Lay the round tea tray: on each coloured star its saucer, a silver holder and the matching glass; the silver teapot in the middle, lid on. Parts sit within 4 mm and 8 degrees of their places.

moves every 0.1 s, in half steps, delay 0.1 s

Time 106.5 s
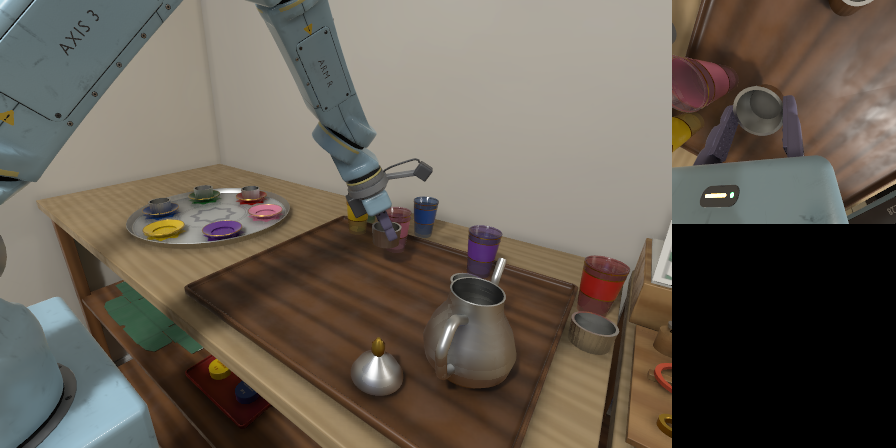C522 R528565397543590505512500401052e476461345

R425496576500492500500
R424498577500492500500
R424498577500492500500
R425500579500492500500
R423500580500492500500
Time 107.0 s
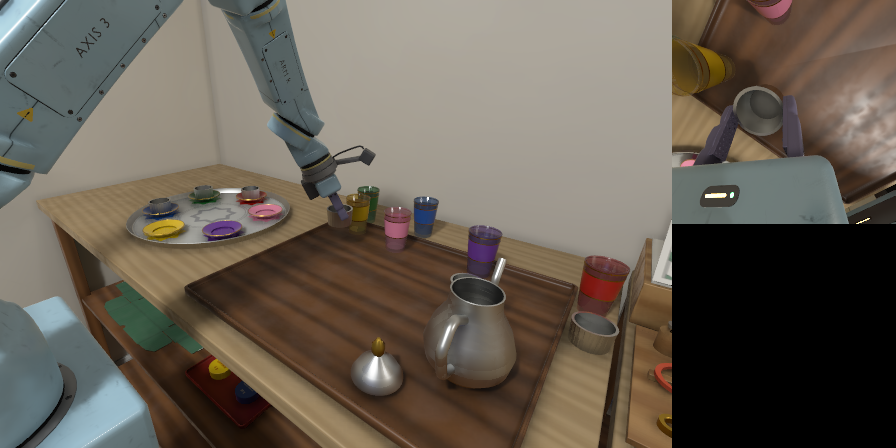C522 R507564418543590508520500402052e468462358

R425502579500492500500e478516545
R424502577500492500500
R425502576501492502500
R424504577501492502500
R425506579502492499500
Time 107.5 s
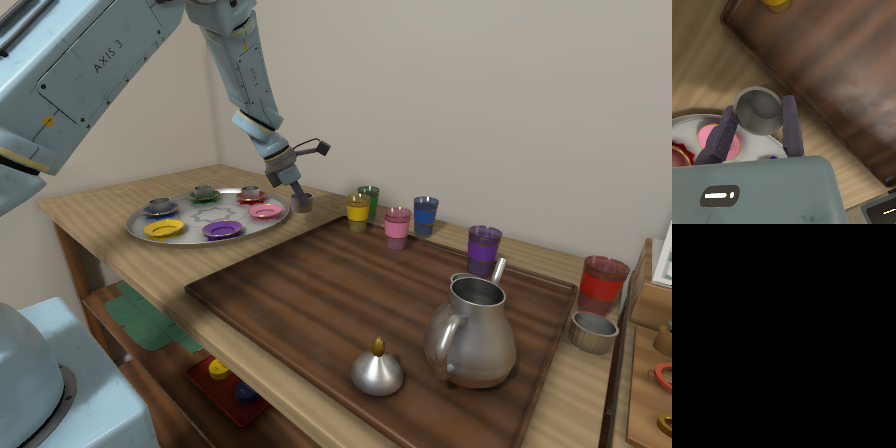C522 R486565440542590512527500404052e461466371

R425510579502492499500
R427514574500492500500
R435522565500492500500
R448528554500494500500e482540544
R469530531
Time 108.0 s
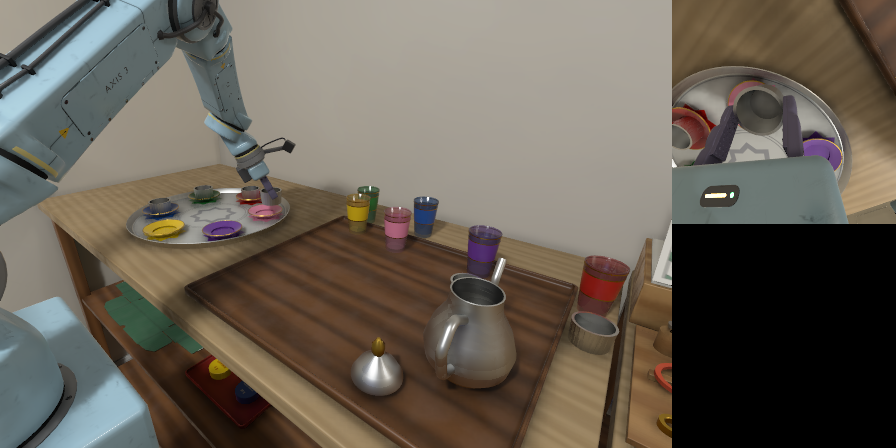C522 R466568460541590515534500406052e451475386

R489530512
R498518501
hold
hold
hold
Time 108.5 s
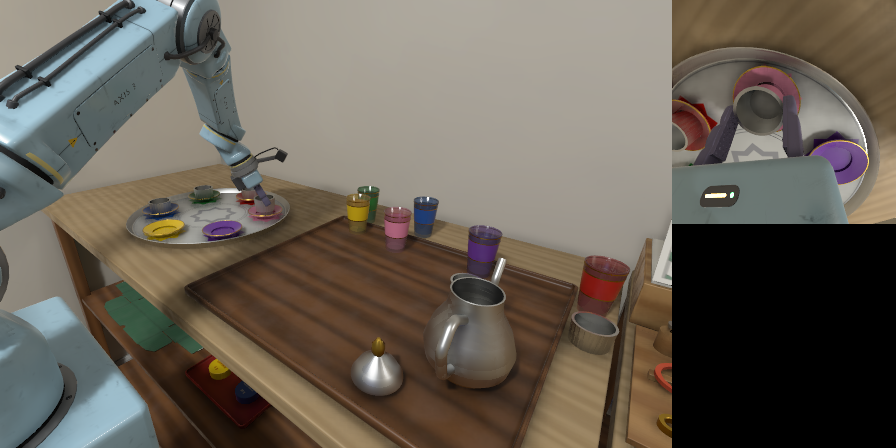C522 R461574464541590515535500406052e450480391

hold
R500506500
R500514500
R500518500
R500514500
R500508500
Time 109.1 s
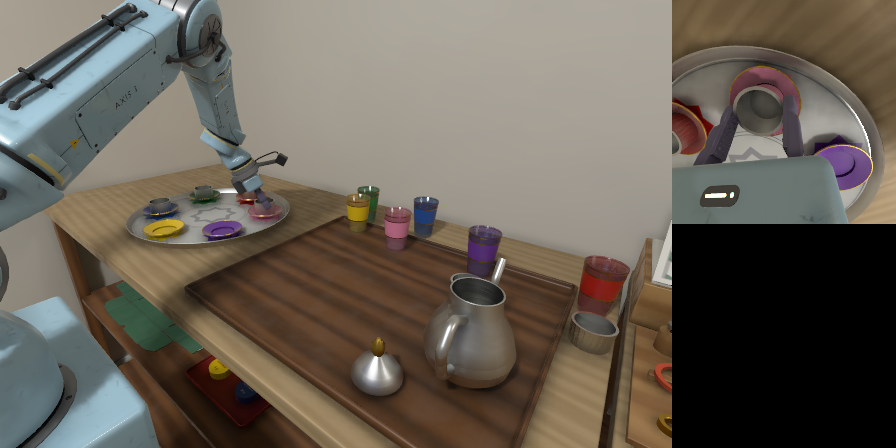C522 R462577464541590515535500406052e450481392

hold
hold
R500500500500500500512
hold
hold
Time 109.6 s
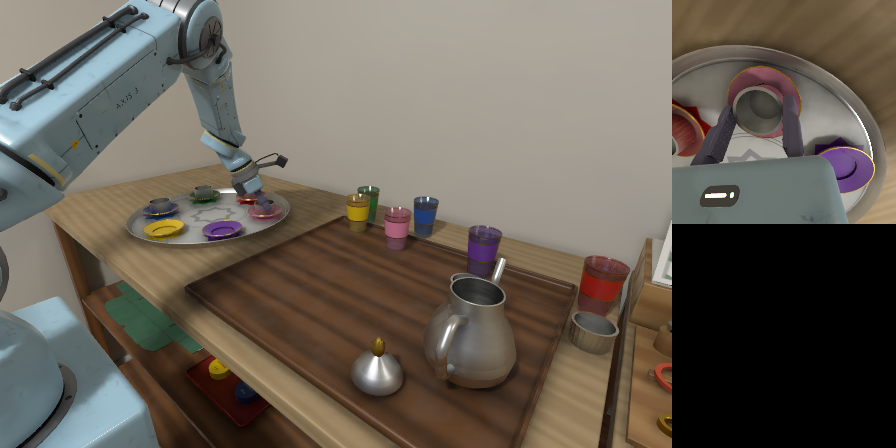C522 R462578464541590515535500406059e450482392

hold
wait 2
R502486496
R504472492
R505458488500502500500
R510454481500504500500
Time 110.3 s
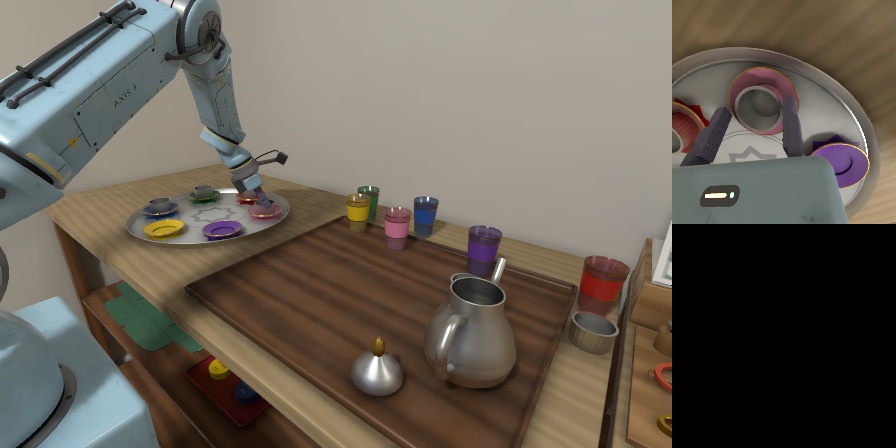C522 R462575464541590515535500406064e451480391

R529460457502510499500
R547472432500518497500
R557482416500522497500
R561486410500524497500e522462448
R566490411500524497500e523468450
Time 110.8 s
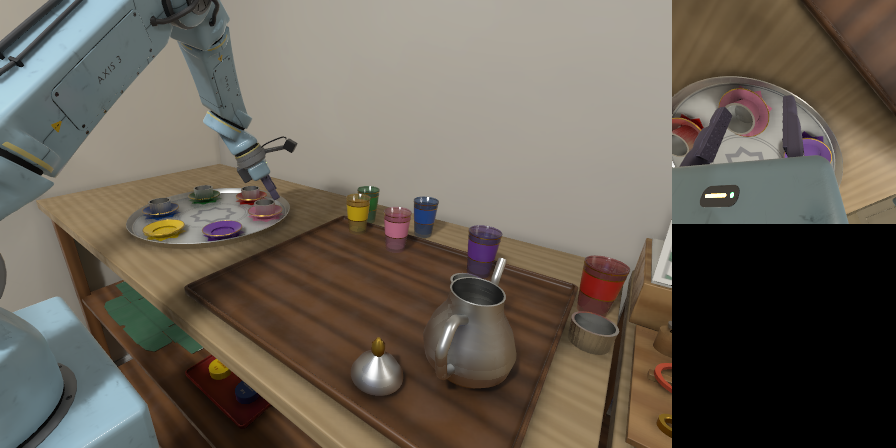C522 R471565450544589511524500403064e452469380

R567494412499524496500e520472455
R569494414499524496500
R570496415500522497500
R571498417500524497500
R571498417499524496500
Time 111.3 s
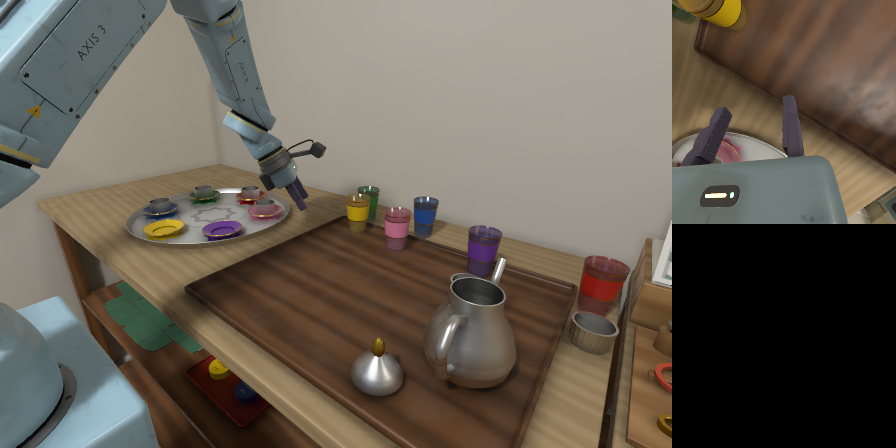C522 R490564425548588501502500400064e458461367

R574500420499524496500
R577500420499522496500
R579500420499524496500e529498466
R579500423499524496500e533502467
R581502425499524496500
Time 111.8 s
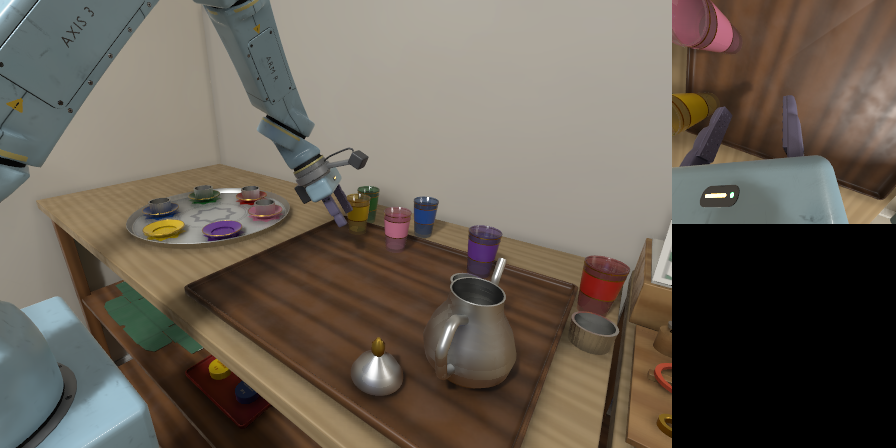C522 R511563403550586489479500402064e464459358

R580502428499522496500
R583504428499522498500
R584506429499524498500
R585508434499524496500
R584510438499522496500
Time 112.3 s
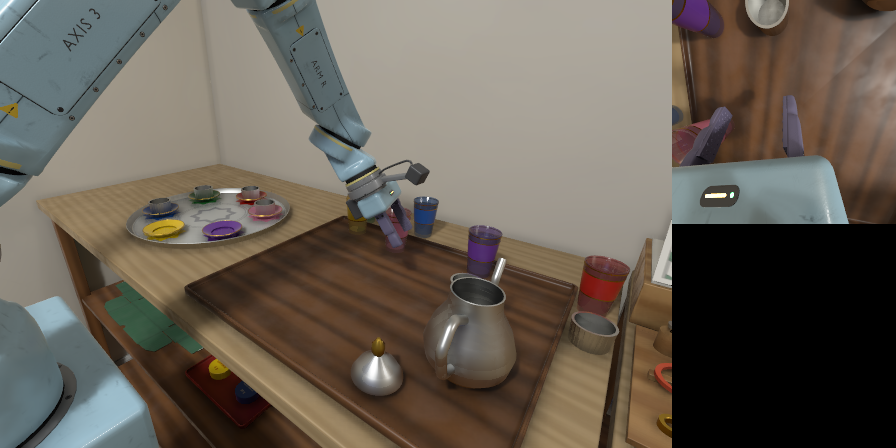C522 R534564383548585477457500410064e474462351

R582516439497522497500
R574520446497520497500e545538486
R551522465499512498500
R527522480499506498500
R510512494
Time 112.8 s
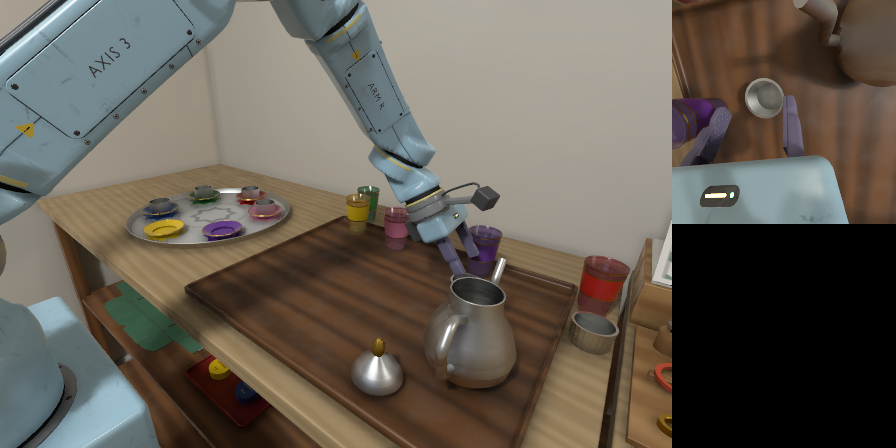C522 R554569368545583467441500419064e485471347

hold
R498500501
hold
hold
hold
R500510500
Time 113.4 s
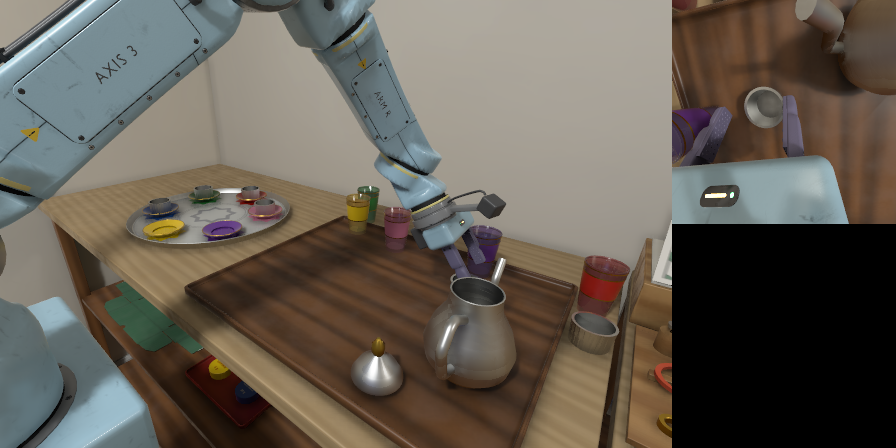C522 R555571367545582466441500420064e486472348

R500522500
R501534502
R501536502
R501524502
hold
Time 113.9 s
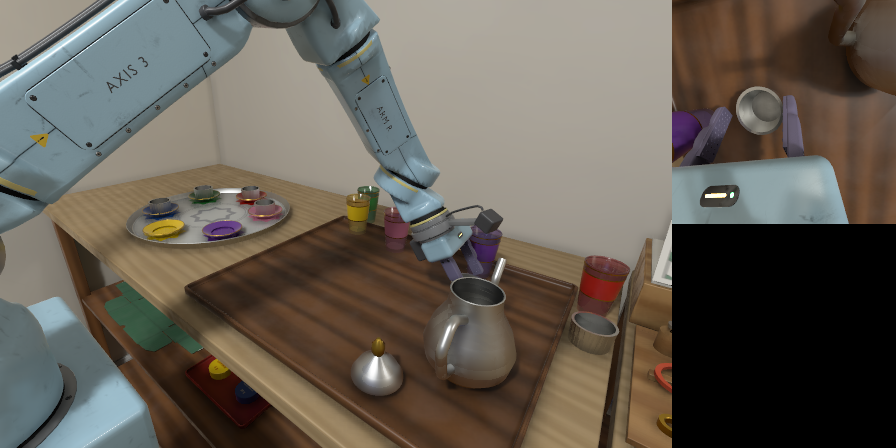C522 R556578368545582466441500420064e489477350

hold
R500500500500500500460
R500500500500500500460
R500500500500500500460
R500500500500500500460
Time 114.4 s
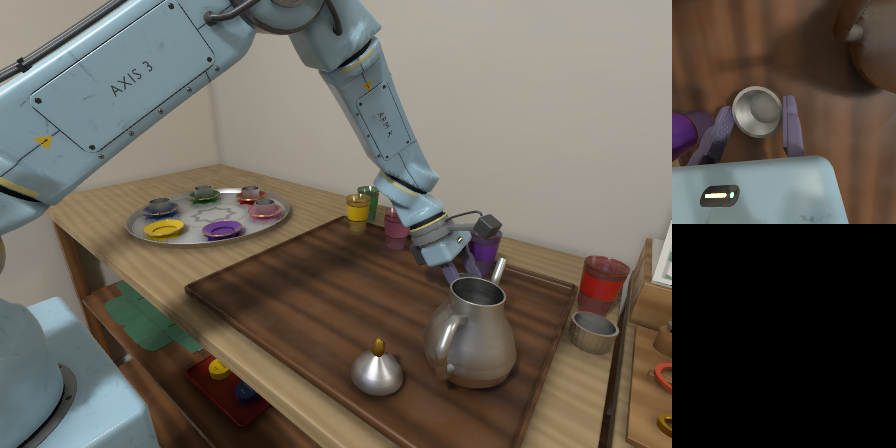C522 R556578368546582466441500420053e489477350

R500500500500500500490
R500500500500500500490
R500500500500500500490
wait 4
R500486500
R498470501
R493458504
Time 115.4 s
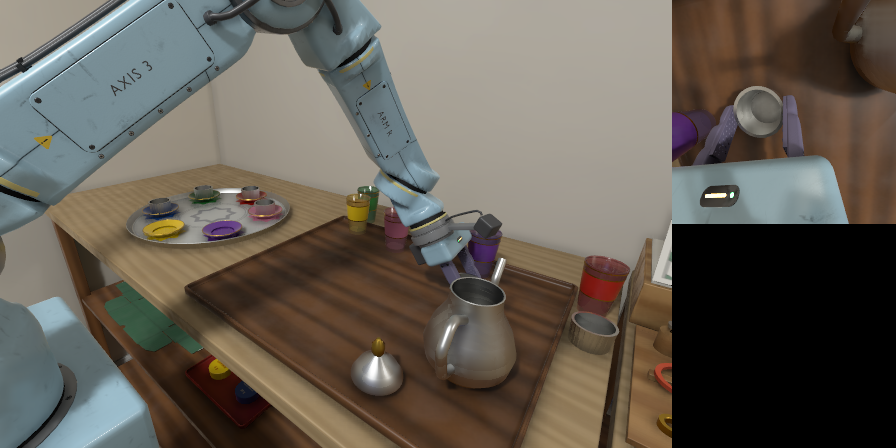C522 R556577368545582466441500420052e488476350

R479456510500496500500
R451464523500490500500
R426474536500486500500
R411482543500482500500e452460509
R407486544500482500500
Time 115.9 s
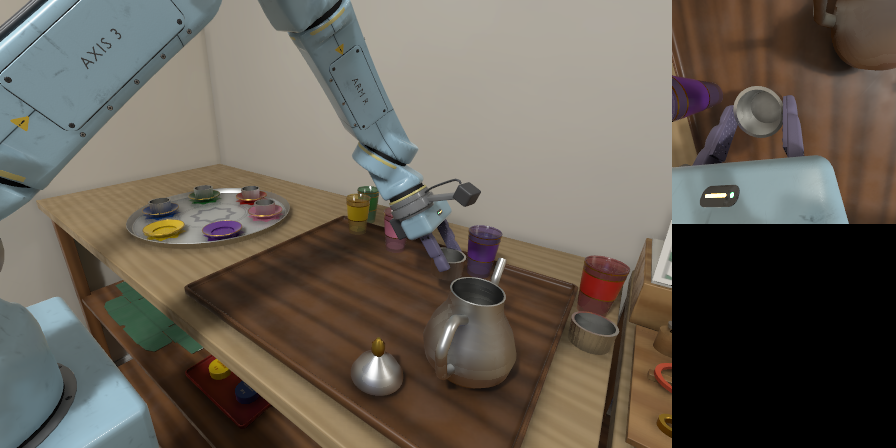C522 R546567373548582470446500416052e479467350

R404490544500482500500
R405494546500482500500
R407496544498482501500
R405496545500482503500
R402498545501482502500
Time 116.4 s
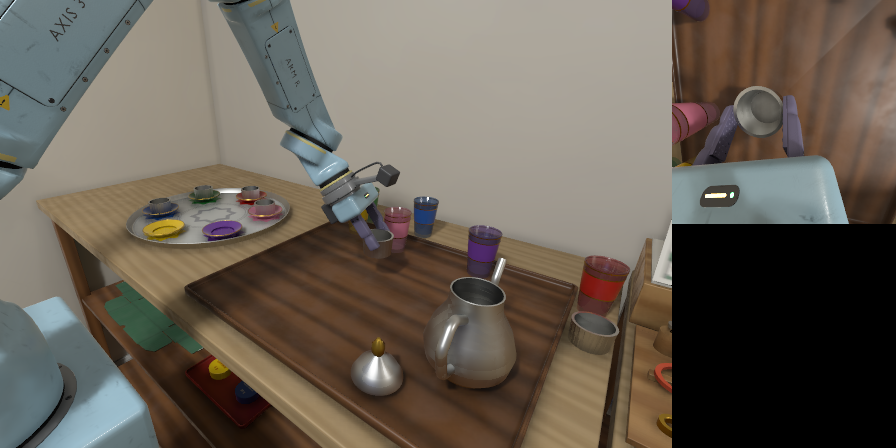C522 R519565385553582478462500407052e466458354

R404498544500482500500
R404498547500482500500
R405498548500482500500e466492518
R402500545500482500500
R404500544500482500500
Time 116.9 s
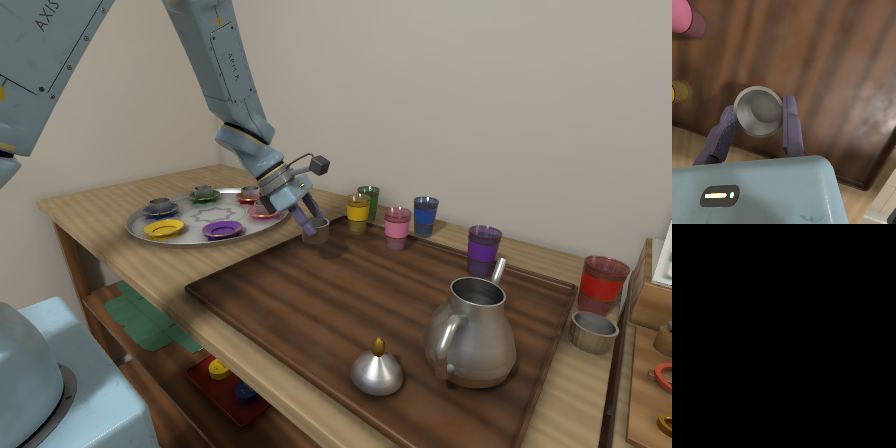C522 R492564397555582488479500402052e454454359

R404500547500480500500
R404500547498480501500
R405502546498482501500
R404502547500482500500
R404502547500482500500
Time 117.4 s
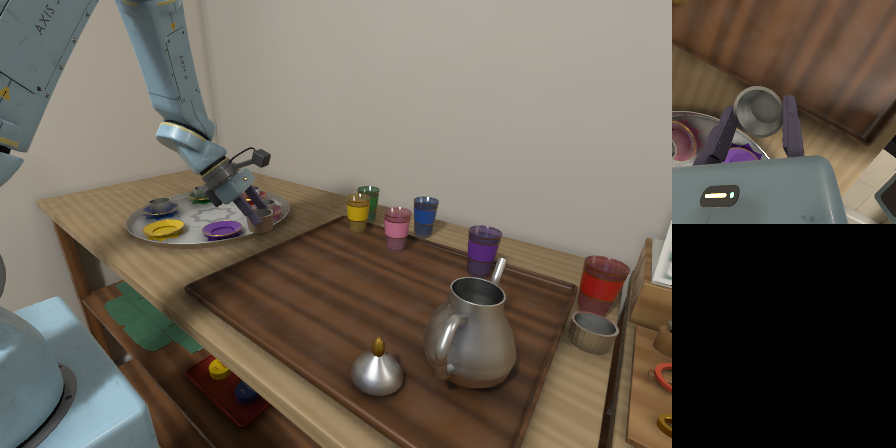C522 R463564411557582499499500400052e440454368

R402502545501482502500
R402504545501480502500
R404504547500480500500e466518534
R404506547500482500500
R405508546500482500500
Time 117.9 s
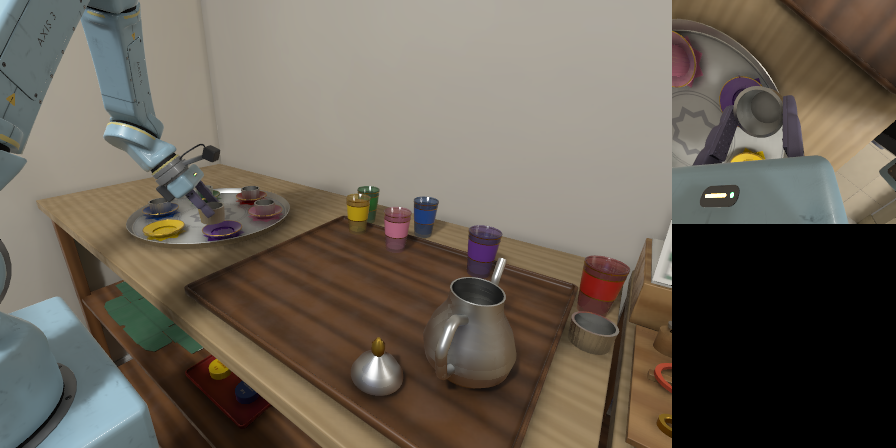C522 R438565422556583509515500401052e432457375

R402510545500480500500
R404514544500482500500
R417520538500484500500
R430526532500486500500
R460528521500492500500
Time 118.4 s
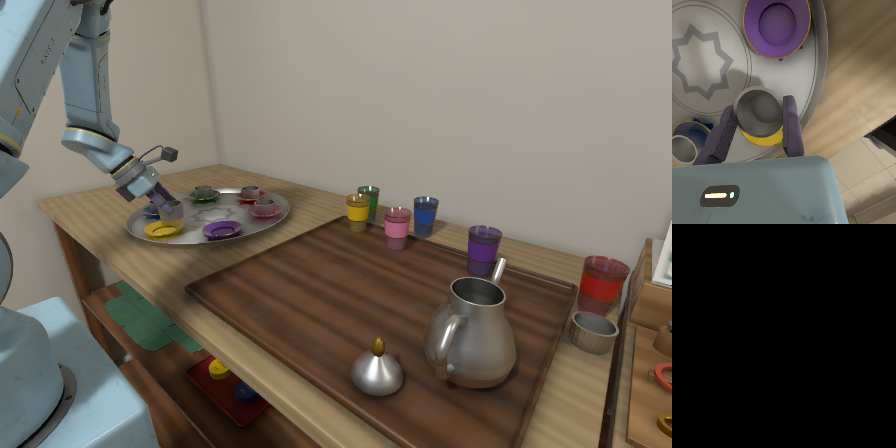C522 R412568434554583518532500405052e419464385

R485528507
R498518501
hold
hold
hold
